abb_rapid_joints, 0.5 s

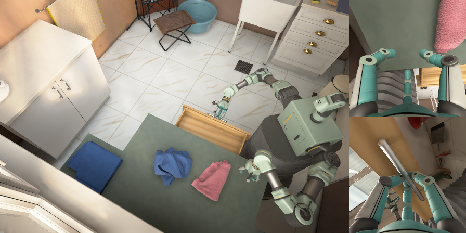R joints -19 61 -4 104 -57 39 -39, 416 -321 719, 60 72 -34, -77 42 -47, 0, tips 0 -7 147, 5 1 146, -4 2 146. L joints 99 40 -87 122 -118 115 30, 404 156 907, 1 0 -100, 97 -26 1, 59, tips 0 37 147, 32 -18 147, -32 -19 146. Torso joints 244. Base. Camera 906 403 2183, -10 -48 -87, -98 21 0
T_ROB_R: MoveAbsJ [-19.3,60.7,-3.9,104.2,-57.2,39.4,-38.7], vmax, fine, tool0;
T_ROB_R: g_MoveTo 0.0;
T_ROB_R: Set_thumb [0.0,-7.3,147.5];
T_ROB_R: Set_index [5.2,1.5,146.5];
T_ROB_R: Set_middle [-4.4,1.6,145.6];
T_ROB_L: MoveAbsJ [99.4,39.7,-86.6,122.3,-117.7,115.2,29.8], vmax, fine, tool0;
T_ROB_L: g_MoveTo 58.6;
T_ROB_L: Set_thumb [0.0,37.5,146.5];
T_ROB_L: Set_index [32.3,-18.4,146.5];
T_ROB_L: Set_middle [-32.2,-18.7,146.5];
Set_torso [244.4];
Set_base [0.0,0.0,0.0];

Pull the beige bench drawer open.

T_ROB_R: MoveAbsJ [-24.0,60.7,0.5,103.4,-55.5,42.2,-42.3], vmax, fine, tool0;
T_ROB_R: g_MoveTo 44.1;
T_ROB_R: Set_thumb [0.0,24.1,124.8];
T_ROB_R: Set_index [-29.5,-17.4,113.0];
T_ROB_R: Set_middle [28.2,-16.4,113.5];
T_ROB_L: MoveAbsJ [99.4,39.7,-86.6,122.4,-117.7,115.3,29.9], vmax, fine, tool0;
T_ROB_L: g_MoveTo 58.8;
T_ROB_L: Set_thumb [0.0,37.6,146.5];
T_ROB_L: Set_index [32.5,-18.4,146.5];
T_ROB_L: Set_middle [-31.4,-18.0,146.4];
Set_base [0.1,0.1,0.0];
